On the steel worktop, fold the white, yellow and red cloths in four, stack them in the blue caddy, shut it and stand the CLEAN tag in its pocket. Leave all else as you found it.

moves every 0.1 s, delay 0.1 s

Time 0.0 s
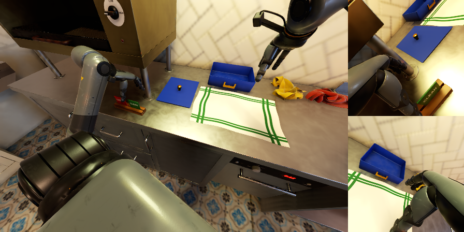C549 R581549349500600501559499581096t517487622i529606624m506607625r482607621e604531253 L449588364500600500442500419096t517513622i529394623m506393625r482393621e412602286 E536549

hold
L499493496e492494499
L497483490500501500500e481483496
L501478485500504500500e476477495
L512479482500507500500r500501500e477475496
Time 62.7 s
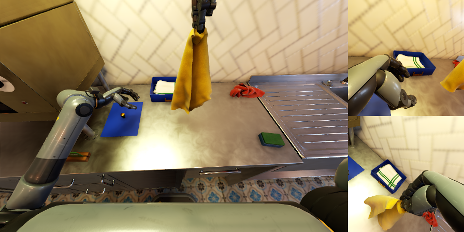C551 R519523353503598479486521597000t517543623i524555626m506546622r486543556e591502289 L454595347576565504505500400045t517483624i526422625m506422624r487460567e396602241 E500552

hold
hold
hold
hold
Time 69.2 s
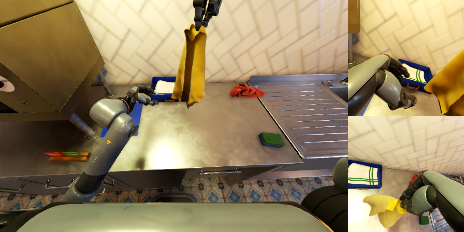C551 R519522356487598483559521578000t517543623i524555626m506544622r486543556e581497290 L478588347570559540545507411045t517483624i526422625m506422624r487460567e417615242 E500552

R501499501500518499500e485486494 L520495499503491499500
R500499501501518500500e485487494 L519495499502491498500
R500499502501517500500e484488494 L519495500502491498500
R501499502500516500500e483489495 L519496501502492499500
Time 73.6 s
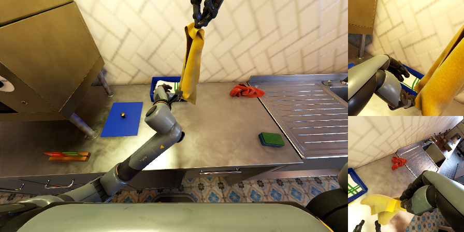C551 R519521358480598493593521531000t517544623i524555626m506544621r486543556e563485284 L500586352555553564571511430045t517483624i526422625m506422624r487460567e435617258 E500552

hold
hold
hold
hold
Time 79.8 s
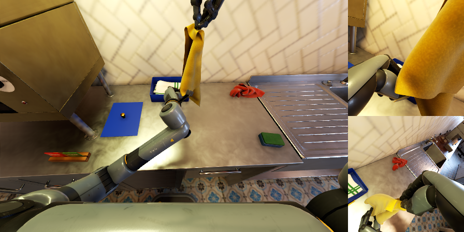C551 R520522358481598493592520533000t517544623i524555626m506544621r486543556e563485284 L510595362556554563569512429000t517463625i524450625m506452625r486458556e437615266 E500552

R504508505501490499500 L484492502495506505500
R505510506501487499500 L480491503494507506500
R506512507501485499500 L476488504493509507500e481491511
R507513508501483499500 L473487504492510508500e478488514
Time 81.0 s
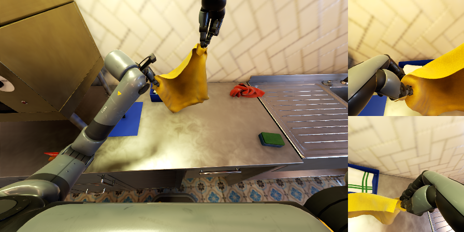C551 R528539369495599491547511587000t517544623i524555626m506544621r486543556e581491284 L479581366546587517530503405000t517464625i524450625m506453625r486458556e417598281 E500552

R502518509503482500500 L485483509497511512500
R501519509503482500500 L487482509498512513500
R501520509503481500500 L488483509498512513500
R501520509503481500500e511509501 L489483510499511513500
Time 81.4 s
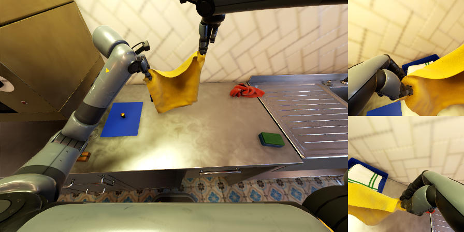C551 R529548374498600494518506598000t517544622i524555626m506544621r486543556e589497286 L471573370528596506510503401000t517464625i524450625m506453624r486458556e413585291 E500552

R501520509503482500500 L489483510499511513500
R501520508502483500500 L489484508499510512500
R503519507502485501500 L488488507499509511500
R505518507502487501500 L487492507499508510500
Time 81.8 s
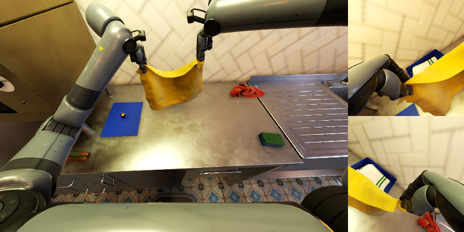C551 R529556377500600497494503600000t517544622i524555626m506544621r486543556e592501286 L466567374512599501495502400000t517464625i524450625m506454624r486458556e412577295 E500552

R507516505502489500500 L488495505500507508500
R507513504501492500500 L489497503500505506500
R506510502501495500500 L490499502500503503500
R506507501501497500500 L492501501500502502500
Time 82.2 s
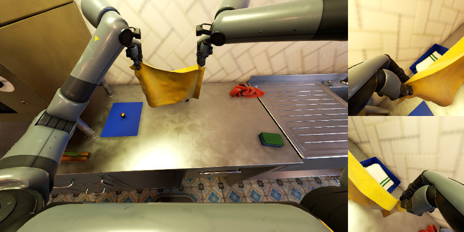C551 R532563380500600500479501598000t517544622i524555626m506544621r486543556e596506287 L460565376501600500485500401000t517464625i524450625m506454624r486458556e410572296 E500552

R505505501 L494502500
R504503500 L496502500
R502501500
hold
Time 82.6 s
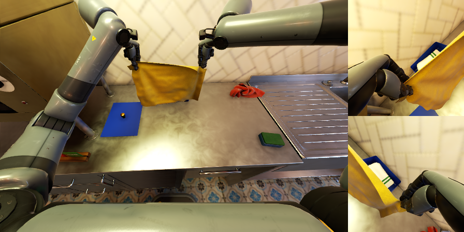C551 R534565380500600500478500597000t517544623i524555626m506544621r486543556e597507286 L458566376500600500484500401000t517464625i524450625m506454624r486458556e409572296 E500552

hold
hold
hold
hold
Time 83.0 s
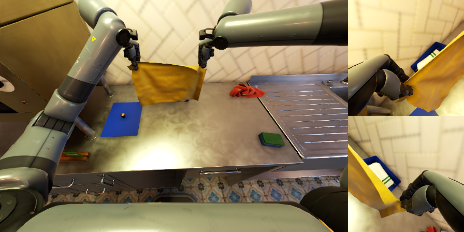C551 R534565380500600500478500597000t517544623i524555626m506544621r486543556e598507286 L458566376500600500484500401000t517464625i524450625m506454624r486458556e409572296 E500552

hold
hold
hold
hold
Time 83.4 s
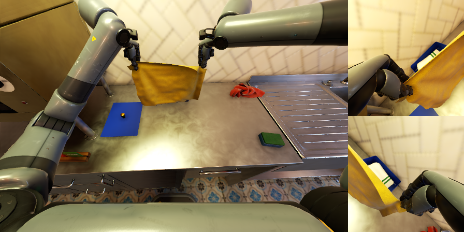C551 R534565380500600500478500597000t517544622i524555626m506544621r486543556e597507286 L458566376500600500484500401000t517464625i524450625m506454624r486458556e409572296 E500552

hold
hold
hold
hold
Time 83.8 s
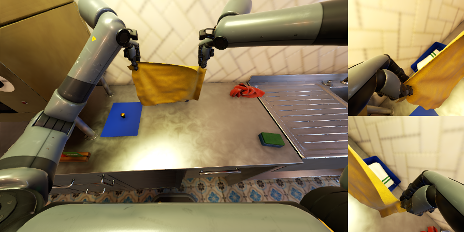C551 R534565380500600500478500597000t517544623i524555626m506544621r486543556e597507286 L458566376500600500484500401000t517464625i524450625m506454624r486458556e409572296 E500552

hold
hold
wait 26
R506502505 L504502504
R512505509500499500500 L510505509
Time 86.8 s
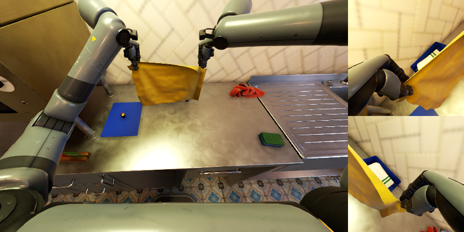C551 R534565380500600500478500597000t517544622i524555626m506544621r486543556e598507286 L459566376500600500484500401000t517464625i524450625m506454624r486458556e409572296 E500552

R517511509e503504500 L515511510500499500500
R521517505500499500500e507505497 L518516505
R517522488499498500500e514506491 L514522488
R509526470498498500500e518505485 L508526470
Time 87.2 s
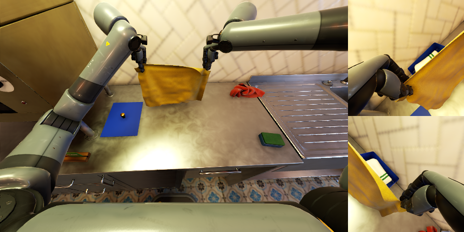C551 R542571382500600500476501597000t517544623i524555626m506544621r486543556e599509286 L465572378500600500485500401000t517464625i524450625m506454624r486458556e412573297 E500552

R503528460494497498500 L502529460500503500500
R501531459490494497500 L501532457500506500500
R501534461487493496500 L500535459500508500500
R501536462486492495500 L501537461499508500500
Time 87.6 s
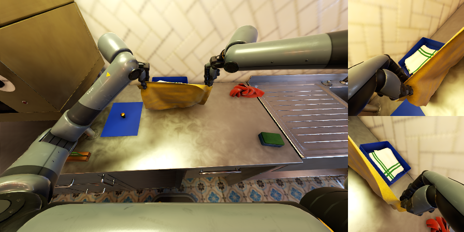C551 R544584367504599489470511595000t517544622i524555626m506544621r486543556e606511282 L467585362500600501480501402000t517464625i524450625m506454624r486458556e407584288 E500552

R502535461487493495500e502502500 L502536460499507500500e482518463
R502534459488493495500i498478491e501502500 L502534457499507500500
R501532458489493495500e502505501 L501533455499507500500
R501532458489494495500e501505502 L501532457499507500500
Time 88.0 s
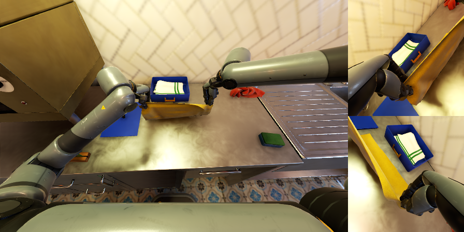C551 R544599348513595472461531587000t517544622i524556626m506544621r486543556e607513280 L468601344500600500469500405000t517464625i524450625m506454624r486458556e399593271 E500552

R502529464490495495500 L501529463500506500500
R502525469492495496500 L502526468500505500500
R501523472493495497500 L502523472499505500500e521532459
R501521476493496497500 L502520475500505500500e559558448
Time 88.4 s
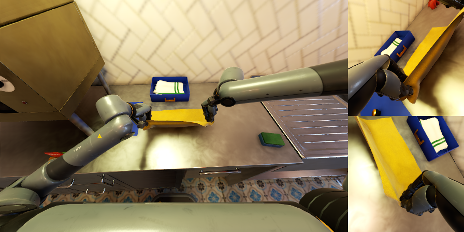C551 R545611333522590461457544579000t517544622i524556626m506544621r486543556e608515281 L469612328500600501462501408000t518464625i524450625m506454624r486458556e394597254 E500552

R502519478494497497500 L501519477500503501500e579556444
R502519479495497497500 L501519479500503501500e578536448
R501521484496497498500 L500520484e548515459
R501523490497498498500 L499522489499502501500e515501472
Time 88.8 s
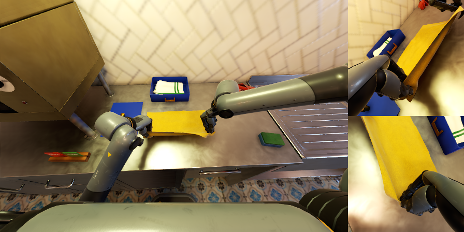C551 R545621323528585455455553572000t517544622i524556626m506544621r486543556e606518285 L469622318501600501457501410000t518464625i524450625m506454624r486458556e427619227 E500552

R500522496 L499523495e499497482
R500521499 L499522499e497497487
R501517497 L500516497e497498488
R501511493 L501511493
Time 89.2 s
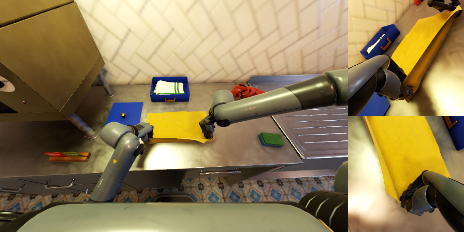C551 R546630321529584453456555571000t517544622i524556626m506544621r486543556e605521287 L469631316500600499456500410000t518464625i524450625m506454624r486458556e428618221 E500552

R501506492 L500506492
R501503494 L500502494
R501501497 L500501497
R501501500
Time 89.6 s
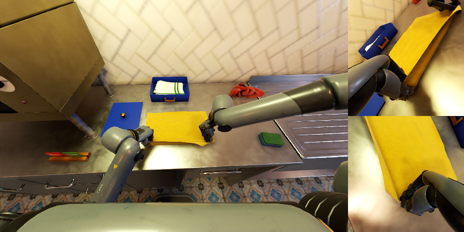C551 R546632318529584454455554571000t517544622i524556626m506544621r486543556e606523288 L469633314500600500456500410000t518464625i524450625m506454624r486458556e427617217 E500552

hold
hold
hold
R499488500497501498500
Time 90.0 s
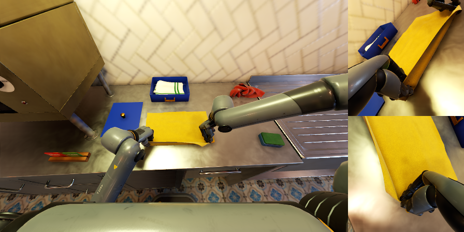C551 R546632318529584454455555571000t517544622i524556626m506544621r486543556e606523288 L469633313500600500456500410000t518464625i524450625m506454624r486458556e427617216 E500552

R498477499494502496500
R497473499493502496500
R496476500494502496500
R497490503496501497500
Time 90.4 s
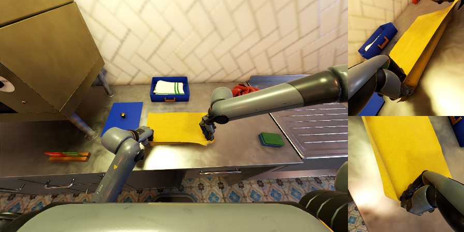C551 R545623317531579447460562568000t517544622i524556626m506544621r486543556e604519287 L469633313500600500456500410000t518464625i524450625m506454624r486458556e427617216 E500552

R499507506e490501510
R500514509
R500514511
R500513512
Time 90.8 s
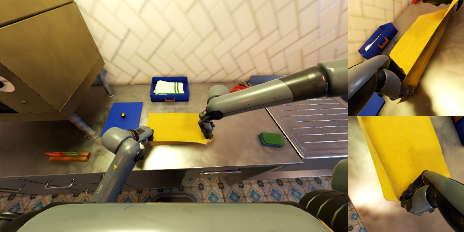C551 R544625320532576444462564566000t517545622i524556626m506544621r486543556e601519291 L469633313500600500456500410000t518464625i524450625m506454624r486458556e427617216 E500552

R499512513
R499511513
R500510513
R500506508
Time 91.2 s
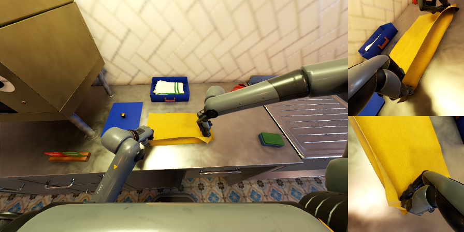C551 R544630325532576444462565566000t517545622i524556626m506544621r486543556e598523295 L469633313500600500456500410000t518464625i524450625m506454624r486458556e427617216 E500552

hold
hold
hold
R502499490
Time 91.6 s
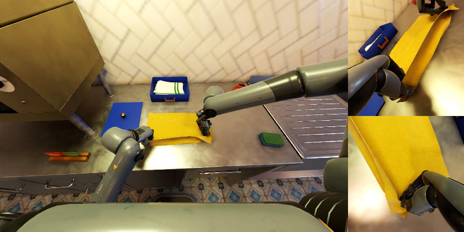C551 R544631327532577444462564566000t517545622i524556626m506544621r486543556e597524296 L469633314500600500456500410000t518464625i524450625m506454624r486458556e427617216 E500552

R504499480
R505498476e509494490
R504499477t504526487e508494491 Lt504464483m500512492
R502499486t503517492i499487495m500500498r500499502 Lt502473488i499511495m500505495r500500502
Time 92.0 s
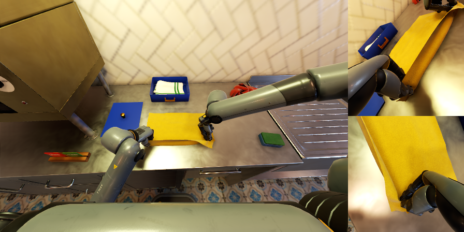C551 R545631319532577445462564566000t517545622i524556626m506544621r486543556e600522293 L469633313500600500456500410000t518464625i524450625m506454624r486458556e427617216 E500552

Rt501498499i500499498m500511502r500498506 Lt500492496i500497499m500492499r500501505
Rt500485502i501508499m500520504r500498507 Lt499505498i501488500m500483501r500500507
R500501500t500483502i501510499m500517503r500498507 Lt499509500i501486501m500483502r500503507
Rt499484502i501509499m500512502r500500505 Lt499511501i501489500m500487502r500501506
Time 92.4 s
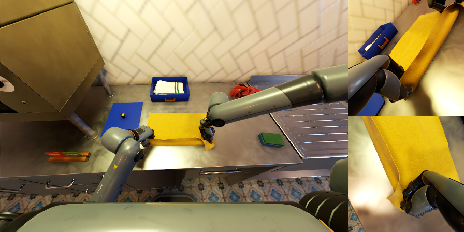C551 R546631316532577444462564566005t517537623i525560625m506558624r487540563e601521291 L469633313500600500456500410004t517463623i524442625m506442624r487458562e427617216 E500552

Rt499494500i500503499 Lt500505500i500496499m500496500
Rt500499500 Lt500501500i500500499
R500499500t500499500i500501500m500502500 L500499499500501500500m500501500
R500495500t500496500i500504500m500505500 L502498494496506503500m500501500
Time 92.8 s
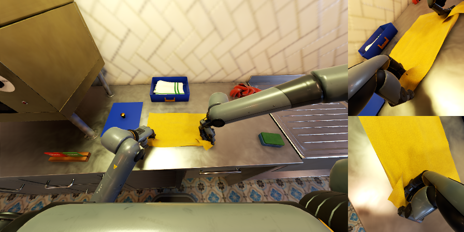C551 R546631316532577444462564566021t517528624i525566624m506566625r487540567e601521292 L469633313500600500455500410019t517471624i525435624m506435624r487459567e426617216 E500552

R500490500 L504496489492511505500
R500487501i500503500 L505491489491513506500
R499485502 L506486492493514505500t500503500i500497500m500497500
R498483505500500501500 L508482495495514503500t500506500i501494500m500494500e508506526
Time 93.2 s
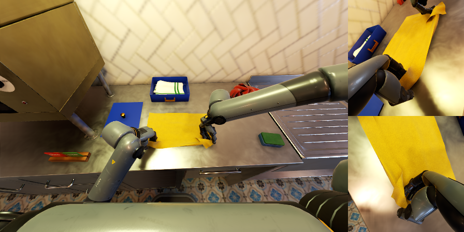C551 R546626316532577445462564566029t517524624i526570625m506570625r487540567e602520290 L471630309492599490442487419018t517471624i525435624m506436624r487459567e424618223 E500552

R497483508501499502500t500498500i500502500m500502500 L510481498497514502500t500503500i500498500m500498500e520508523
R495484511504497503500t500492500i501508500m500507500 L512481501499512501500t500506500i501494500m500494500e519506522
R493486514506494505500t500490500i501510500m500510500 L512484502500510500500t500510500i501490500m500490500
R491490516508492508500 L512489503500509499500t500511500i501489500m500489500
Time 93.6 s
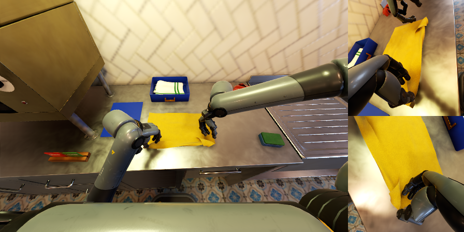C551 R544619320531580449457560567038t517520624i526575625m506574625r487540567e603517287 L475622309488599489428484432031t517477624i526429624m506429625r487459567e429620233 E500552

R490493518510491510500 L512493503500507498500
R490494519511491510500i500501500m500501500 L513494503500506498500
R490495519511490511500 L513495503501506498500
R490495519511490511500e505502495 L513496503501506498500
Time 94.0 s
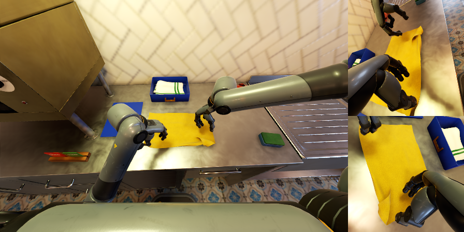C551 R539616329525591466440542568050t517514624i527580625m506580625r487540567e606518285 L481619310489599491421486441049t517486624i527420624m506420625r487459567e432620240 E500552

R490495519511490511500 L513495503501506498500
R490495519511490511500 L512495503501506498500
R490495519511490511500 L512495503502506498500
R489496519510490510500 L514496503501506498500e497498512
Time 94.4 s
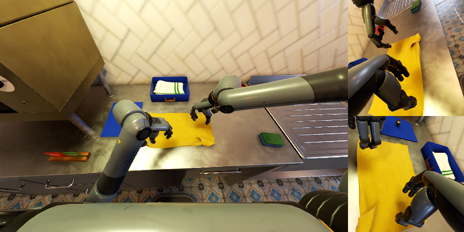C551 R534614338513598484424520562050t517514624i527580625m506580625r487540567e609519283 L487617311491599494415489448049t517486624i527420624m506420625r487459567e433620244 E500552

R488497519509489509500 L515497502501507498500e491496515
R484499520507487508500 L515498501501508498500e494496512
R481501521505486506500 L516500500501509498500
R478502522503485503500 L519501500501510497500
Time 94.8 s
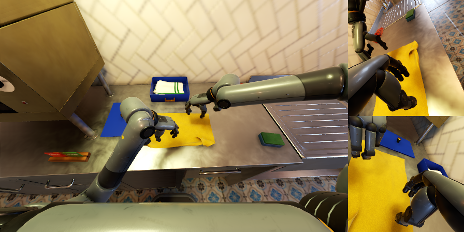C551 R527613347502600498412503548050t517514624i527580625m506580625r487540567e608522285 L493616312493600497410492458049t517486624i527420624m506420625r487459567e431619250 E500552

R475504522501483501500 L522502499501511497500
R473504522500482501500 L522503498501512497500
R473505521500482501500 L521504498501512497500
R475507519501483501500 L520507498500511497500
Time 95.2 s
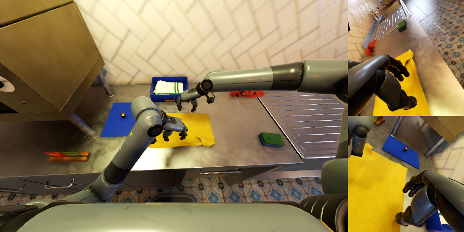C551 R516615357500600499403501525050t517514624i527580625m506580625r487540567e599530296 L503617312496600499403496475049t517486624i527420624m506420625r487459567e433618254 E500552

R479511516501486500500 L517510498500509497500e497498506
R486518511500490500500 L511517498501506498500e487497503
R492522506500494500500 L506521499501504499500e488499497
R497514502 L503514500500502499500e495500496
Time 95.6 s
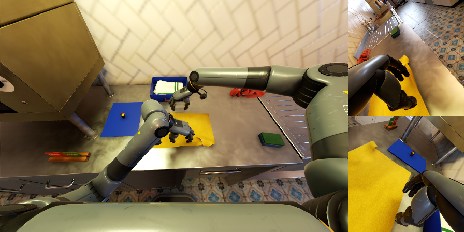C551 R509621363500600499400500506050t517514624i527580625m506580625r487540567e590540304 L510623311499600500401499486049t517486624i527420624m506420625r487459567e432617256 E500552

R500504500 L501505499e498500497
Le499501498
hold
R500501500 L499501502
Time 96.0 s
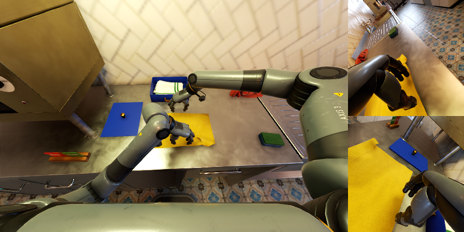C551 R508624364500600500400500505050t517514624i527580625m506580625r487540567e588543305 L510625311500600500401500488049t517486624i527420624m506420625r487459567e430617255 E500552

R502509498500501500500 L498506508500504499500
R503517495500503500500e502503499 L497512513500509500500
R504518495500503500500e501502500 L497515513500508500500
R503516496500502500500 L498514510500506500500
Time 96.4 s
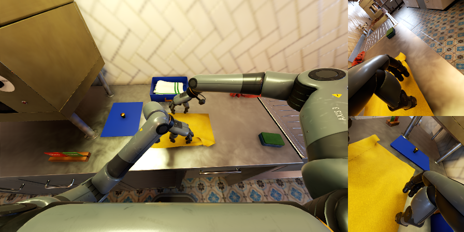C551 R509629362500600500400500507050t517514624i527580625m506580625r487540567e588544305 L509629315500600500400500496049t517486624i527420624m506420625r487459567e430617257 E500552

R501515497 L499513505
R500513499 L499512502500501500500
R499507505 L500508498
R500504509 L500503496
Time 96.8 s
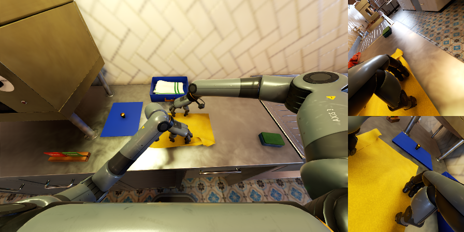C551 R509633362500600500400500509049t517514624i527580625m506579624r487540567e588546305 L509634317500600500400500500049t517486624i527420624m506420625r487459567e429616259 E500552

R500504512 L500500496
R500504513 L500500497
R499504513 L500500497
R500504513m500502501 L500500496
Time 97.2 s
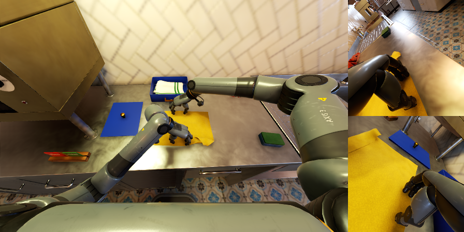C551 R509633368500600500400500509049t517514624i527580625m506579624r487540567e585549307 L509634315500600500400500500049t517486624i527420624m506420625r487459567e429617257 E500552

R500504512 L500500496
R500504513 L501500496
R499504513e488505504 L501500496
R500504512e488502504 L500499497
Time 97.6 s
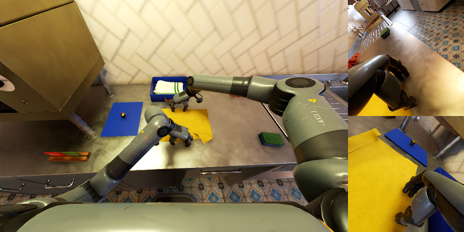C551 R508633373500600500400500509050t517514624i527580625m506580624r487540567e582552308 L509634313500600500400500500049t517486624i527420624m506420625r487459567e428617256 E500552

R500504507e493502502 L500492498
L500485500
Rm500502502 L500481501
L501481501
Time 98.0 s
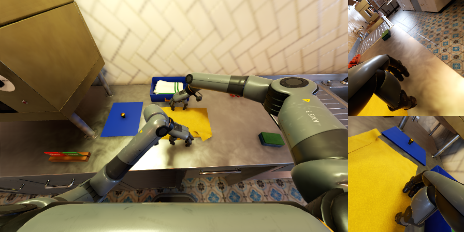C551 R508633375500600500400500509050t517513624i527580625m506580624r487540567e579552309 L509630312500600500400500500049t517486624i527420624m506420625r487459567e429617256 E500552

Ri500500501 L500489501
Rm500503501
Ri500499500 L500500501
Ri500500499
Rm500503501
